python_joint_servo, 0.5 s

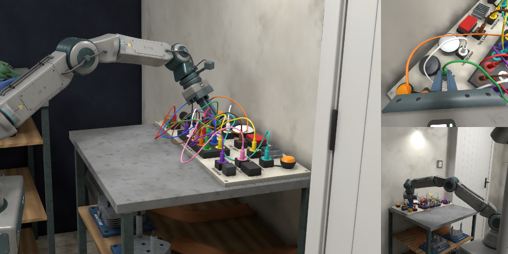R joints -32 53 -5 50 -33 64 77, 751 265 50, 49 -34 -80, -58 -82 -1, 10. Torso joints 371. Base. Camera 315 -1588 606, 18 94 -29, 98 -19 2
arm.servo_j([-0.564, 0.927, -0.082, 0.872, -0.573, 1.116, 1.338])
arm.gripper.move(0.010)
torso.move(0.371)
base.move(0.000, 0.000, 0.000)

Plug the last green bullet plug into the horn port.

arm.servo_j([-0.554, 0.932, -0.070, 0.841, -0.553, 1.155, 1.305])
arm.gripper.move(0.025)
base.move(0.000, 0.000, 0.001)
